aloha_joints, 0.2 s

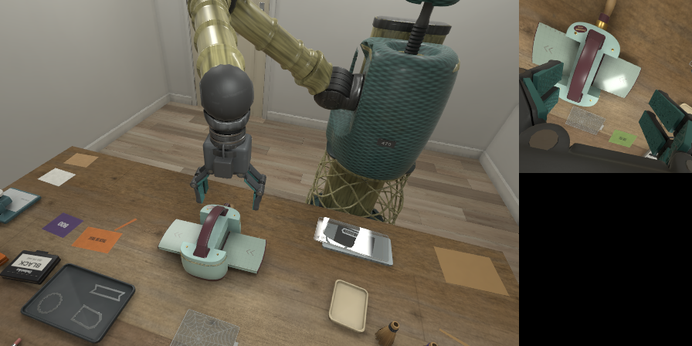R joints 146 47 33 98 124 78 19, 730 -383 970, -1 0 -100, -17 99 0, 105. Torso joints 452. Camera 1115 -222 1370, -76 -19 -62, -29 96 5
[2.542, 0.817, 0.581, 1.715, 2.162, 1.354, 0.339, 0.93, 0.452]

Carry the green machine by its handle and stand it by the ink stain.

[2.538, 0.826, 0.551, 1.670, 2.151, 1.351, 0.388, 0.93, 0.452]
